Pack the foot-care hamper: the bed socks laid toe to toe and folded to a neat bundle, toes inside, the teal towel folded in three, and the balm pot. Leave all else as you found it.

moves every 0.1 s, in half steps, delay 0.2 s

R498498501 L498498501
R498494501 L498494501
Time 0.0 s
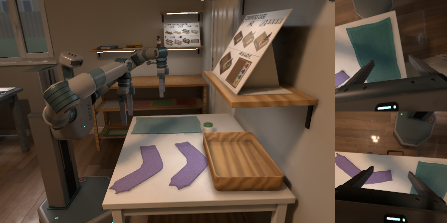C520 R445614529500600500506500600128e400563458 L486610631500600500506500600128e439557701

R498486501e504490502 L498486501e503490498
R498474501e503476500 L498474501e503476498
R497458502e503460500 L497458500e503460498
R497444502e504448502 L496444501e503450498
R498432501e502440503 L496432501e502442496
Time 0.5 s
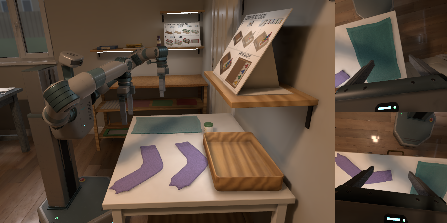C520 R445612529500600500506500600128e400561459 L486608631500600500506500600128e439555701

R498428501e502438503 L498428501e502440496
R498432501e502440503 L498432501e502442496
R498438501e504444502 L498438501e502444496
R498444501e504446502 L498444501e503448498
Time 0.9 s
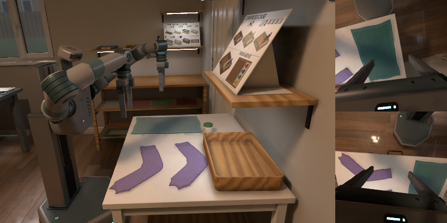C520 R445603529500600500506500600128e400552459 L486599631500600500506500600128e439546700

R498444501e503446500 L498444501e503448498
R497442500e503446500 L497444502e503448498
R497444500e503446500 L497446502e503448498
R497444500e503446500 L497444502e502448499
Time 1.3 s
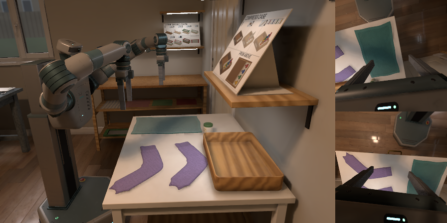C520 R445593529500600500506500600128e400543459 L486589631500600500506500600128e439537700

R497444502e504446502 L498444501e503448498
R497442502e504446502 L498442501e503446498
R497442502e504446502 L498442501e503446498
R498444501e504446502 L498444501e503446498
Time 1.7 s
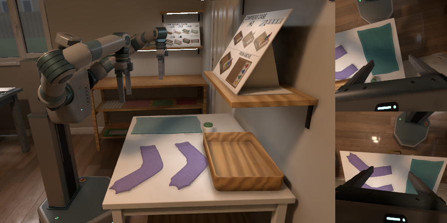C520 R445584528500600500506500600128e399534459 L486580631500600500506500600128e439528700

R498444501e504446502 L498444501e503446498
R498446501e504446502 L498446501e503448498
R498452501e504448499 L496452501e504450499
R498462501e504458499 L496462501e506460501
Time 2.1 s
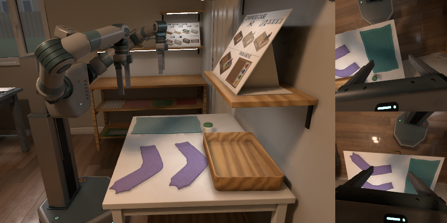C520 R445576529500600500506500600128e400525459 L486571631500600500506500600128e439519700

Le504476499
hold
hold
hold
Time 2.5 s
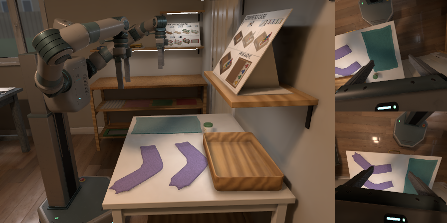C520 R445569529500600500506500600128e400518458 L485565631500600500506500600128e439512701

L498496501
hold
hold
B500498500
B501492501
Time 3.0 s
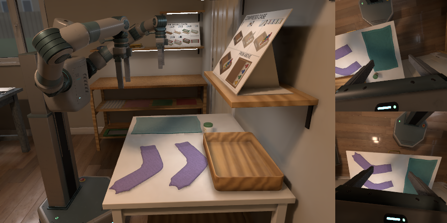C520 R445569528500600500506500600128e400518458 L486565631500600500506500600128e439512701

B501482502
B502472503
B503462504
B504453505
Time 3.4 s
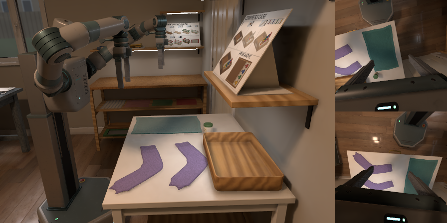C520 R445569527500600499506501600128e400518455 L486565629500600500506500600128e439512698

B505446506
B505440507
R497498500 B506435507
B506432507
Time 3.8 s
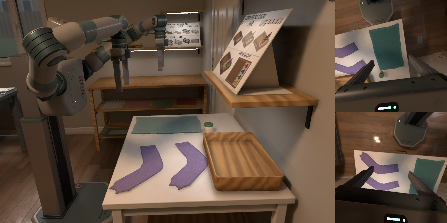C520 R447569509500600500504500600128e402518438 L486565612500600500505500600128e438512680

B506430508
B506429508
B506430508
B506433507
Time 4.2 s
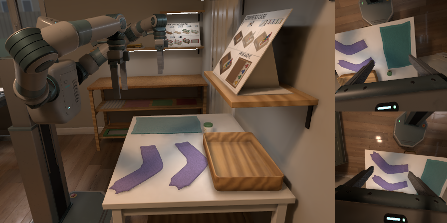C520 R449569483500600500502500600128e407518411 L486565586500600500502500600128e437512654

B505438507
B504443506
B504450505
B504457505
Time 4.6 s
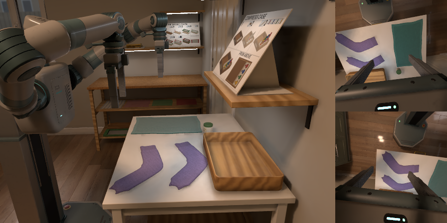C520 R453569456500600500500500600128e412518384 L487565561500600500500500600128e436512628

B503466504
B502476503
B501486501
hold
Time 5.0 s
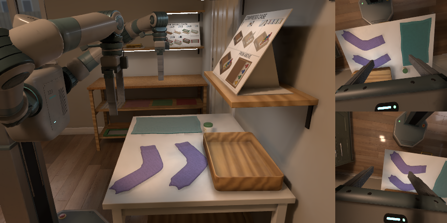C520 R455569439500600500498500600128e415517367 L488565544500600500499500600128e436512611

hold
hold
hold
hold
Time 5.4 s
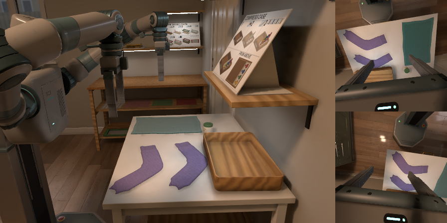C520 R455569436500600500498500600128e416517363 L488565542500600500499500600128e436512608

hold
hold
hold
hold
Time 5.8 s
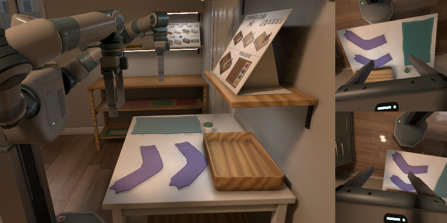C520 R456569436500600500498500600128e416518363 L488565541500600500499500600128e437512607

R516528505500508500460 L507530500500496500460
R536560511500514500460 L519564496499492498460
R560598517502524499460e545534514 L531604492499486498460
R578620521502528499460e556542521 L542628489497482500460
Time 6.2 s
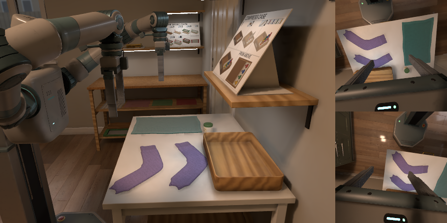C520 R456569436500600500499500600117e416518363 L488565541500600500498500600126e437512607

R589638526503534498469e564552525 L546648488497480500460
R595652527503538498500e571560532 L548660487497478500483
R600662527503540498500e576566538 L550670487496478498500
R603666528502540496500e579570546 L554674485496476498500
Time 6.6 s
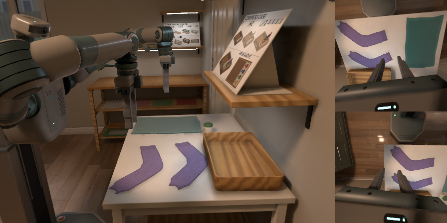C520 R467587439500600501513499599046e424524366 L495584540500600499489501599046e442521607

R603666528502540496500e578574551 L555674487496478498500
R600660527502540496500e575576554 L552668486496478498500
R594648525502536496500 L546656488498480497500
R585634524503532498500 L542640489498480497500e535580467
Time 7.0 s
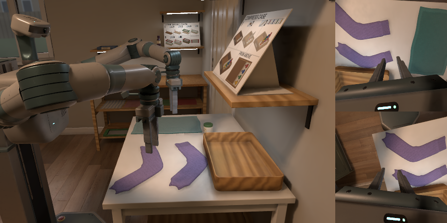C520 R484613444500600502535498594046e436534372 L504612537500600498477502597040e450534605

R572612519502528496500 L536616491498484497500e529570468
R556588515502522496500 L528592494499488498500e521558474
R536556511502516496500 L516558495499492498500e514540482
hold
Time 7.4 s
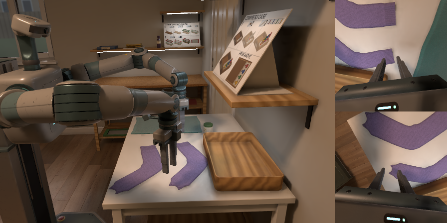C520 R498636447501600503552497586046e446546381 L511636535501600496466504594040e455547600

hold
hold
hold
hold
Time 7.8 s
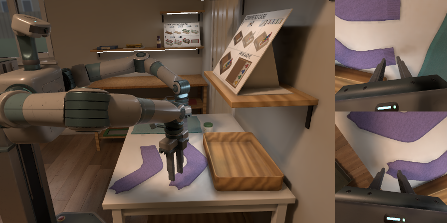C520 R503643449502600503557496582046e449550383 L513643535501600496463504593040e457552598

hold
hold
R497496500
L497496500
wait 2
R498496501
hold
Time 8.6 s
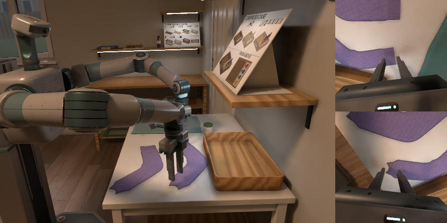C520 R503643449503600503557496582046e449550383 L513643535502600496463504593040e457552598

hold
R500530500500498500500 L497530502
R500560500 L496560501
R500572500 L496572501500498500500
R500560500500498500500 L498560501
R498536501 L498536501
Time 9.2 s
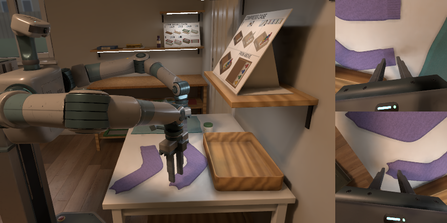C520 R503646448503600503557496582046e450552384 L513646535502600496463504593040e457554598

R497518500 L497518500
hold
L497510500
hold
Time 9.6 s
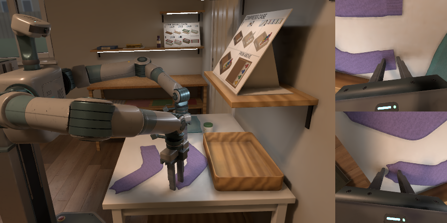C520 R503654448503600503556496583046e451556384 L513654535502600496462505592040e458558598

hold
R500506503500500500492 L499506498497500500492
R500502507 L499502496
R503500510502500499500 L500502493496500498492
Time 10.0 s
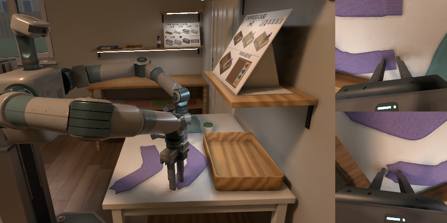C520 R503654448503600503556496583046e451556384 L513654535502600496462504592040e458559597

R504500512504500499492 L501502492496500498500
R504500509506500498500 L501502492496500498492
R504500509505500496492 L502502489493500498500e500504500
R504502509506500495500 L500502490492500496492
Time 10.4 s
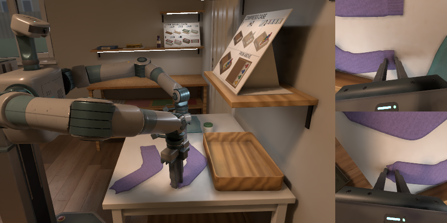C520 R504654450503600504556495583029e451557385 L514654534502600495462506592026e458559598

R506500511508500494492 L500502490489500496500
R506502511511500492500 L501502494489500496496
R504500509511500492494 L502502493489500496500
R504502509 L501502494492502496497
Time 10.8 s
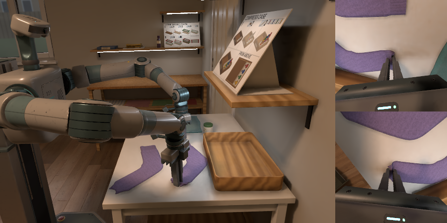C520 R505654451505600507556491582014e451557384 L514653532504599491462510592010e457559599

R502502506505500496497
L499502498497500500500
hold
hold
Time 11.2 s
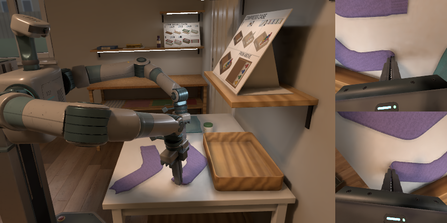C520 R505653452508599512555485582003e449558381 L515653531506599486463515592003e457560601

R500502503502500499497
hold
R498502501
R492484499498502501500e502484506 L494484495501502502500
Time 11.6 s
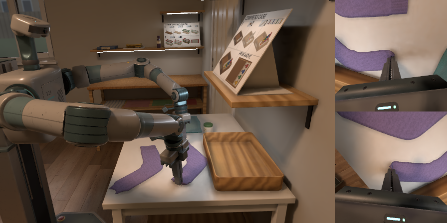C520 R506653452509599512555485582003e449558381 L515653531506599486463516591003e456560601

R479452496495504504500 L486452488504504502500
R462414489491506504500 L474416479508506504500
R444384485489506506500 L462384473509508506500e502428473
R421372474489510506500 L449374461512510506500e500420467
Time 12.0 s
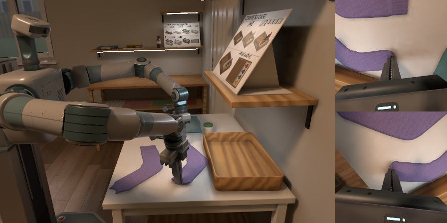C520 R505652452508599512556485581003e449556381 L514652531505599486463515592003e457559601

R396374460490514510500 L435374446511514504500e501414457
R373388453492516509500 L421388437512516503500
R357406449493518510500 L409406435510518503500
R361446461496516508500e436470441 L409446451508516501500
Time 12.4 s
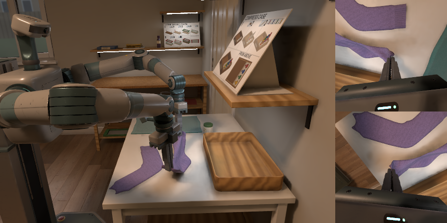C520 R494633448507600506560491579003e443544376 L507633525502600492468509594003e456546597

R381500481e460494460 L413500477504512502500
R404556502498506504500e490518483 L421556501
R419600515498504504500e514542499 L427600519
R420616523e525554506 L422618529498502501500
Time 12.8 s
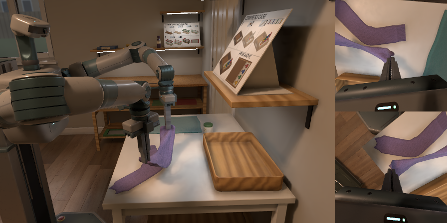C520 R473622442504600503567495574003e432538366 L493622516502600497476504597003e455537593

R409614525e527556510 L410614530
R405594523 L406596528500502500500
R413570520 L414572525
R430550517 L433550520
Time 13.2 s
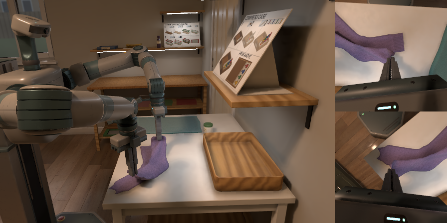C520 R460639444502600502569497573003e434545366 L481639520501600496477504597003e455544599

R450534513 L450534517
R466524505505500496520 L471522514492500499517
R479514496515500486500 L486514515479500496500
R485508486515500486538 L494508519479500496534
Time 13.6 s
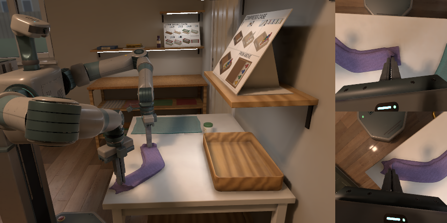C520 R448649447502600502569497573003e437551367 L469650523501600496478504597003e455548602

R483502480505500494500 L496502521492500499500
R484502482497500502500 L496486518503500500500e495486504
R489508488494500505500 L497462512507500502500
R495510494 L496444511
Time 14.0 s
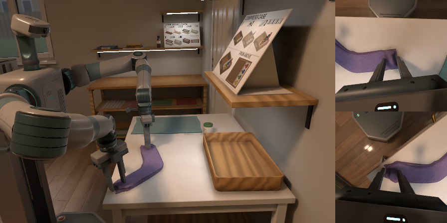C520 R445651446508599509568488572046e431555361 L468651526503599488478513597040e451552611

R496510498497500502500 L487440512
L472444523500500500500
L459450535497500500500
R498502501500500500492 L446454545496500498500
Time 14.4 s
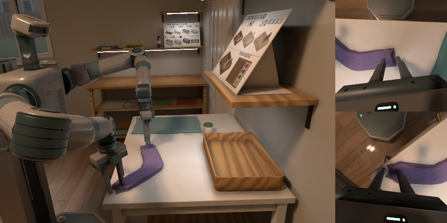C520 R444653444506600506568492573046e432555361 L467645528502600490478510597040e450546612

R501500504502500499500 L436460555
R503500508503500498492 L432464556496500498500e441480571
R504500509505500496500 L433470555496500501500
R506500508505500494492e496502495 L441476549496500501500
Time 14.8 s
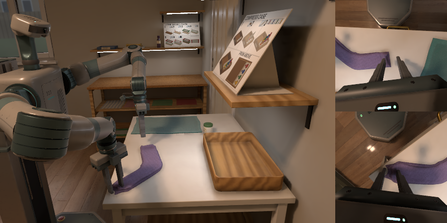C520 R444653444505600506568492572038e432555362 L460637534503599489478512597040e443542620

R506500508507500492500e492506493 L453482537
R507500510507500492492e494502492 L469488526
R507500510 L482494513
R509502508503500498494
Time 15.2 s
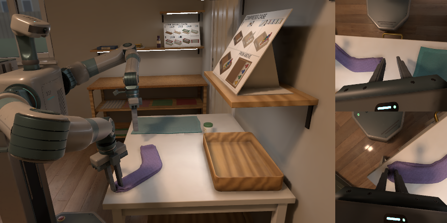C520 R445653445508599509568488572022e431556361 L451633542503599486478514596040e434540631

R508502507
R506502508502500499497
hold
hold
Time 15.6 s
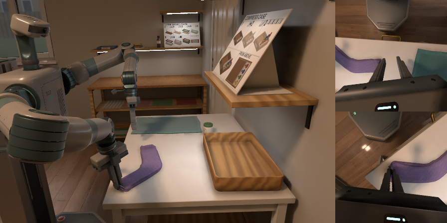C520 R446653447510599511568485572007e431556361 L449633544503599486478514597040e432540633

hold
R504476509496498505497
R509450518494496509500
R516424531490492513500
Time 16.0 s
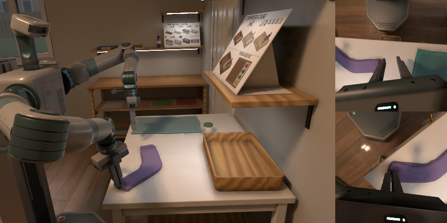C520 R447653447510599511568485572004e431556361 L449633544503599486478514597040e432540633

R518412541486490515500
R526410558482482513500e562414596
R536414575478474511500
R545426594473464510500
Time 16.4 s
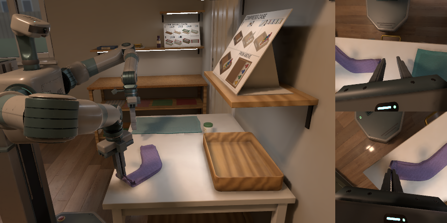C520 R450642452503600506566493575004e436548367 L449633544503599487478514597040e432540633

R553442608468458511500
R554474612465452513500
R552504611462452516500e582496713
R548534601463456517500e570526707
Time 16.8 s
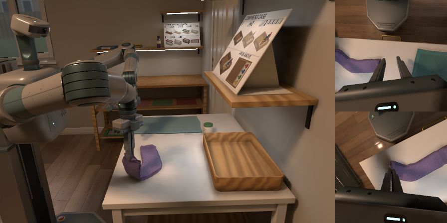C520 R457631466497600491550510586004e449536389 L449633544503599487478514597040e432540633

R544552592466464518500e555544694
R535566574472476513500
R529572558479486508500
R521568542487494502500
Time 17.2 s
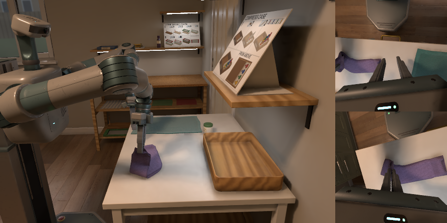C520 R466636483491595469527532591004e461537422 L449633544503599486478514597040e432540632

R514560529491498502520
R509538518
R506520515500500497531
R506506525518500494500
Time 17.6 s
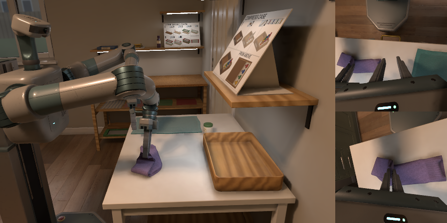C520 R469647490489591461522541589021e465547440 L449633544503599486478514597040e432540632

R510498540536500488510
R514494559550500487500
R517486567556500485500
R513460548550500487500e492488419 L502500496
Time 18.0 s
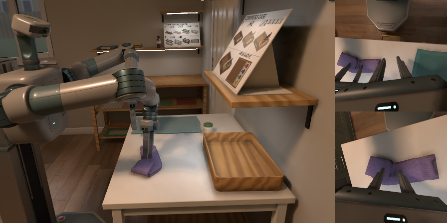C520 R471648495492595470523531592048e465549440 L449633544503599486478514596040e432540633

R510432517540504490500e484470412 L505502494
R519418476525518494500 L510504487
R531420442514538495500 L516508481
R551434412506560498500 L524512475503500500500
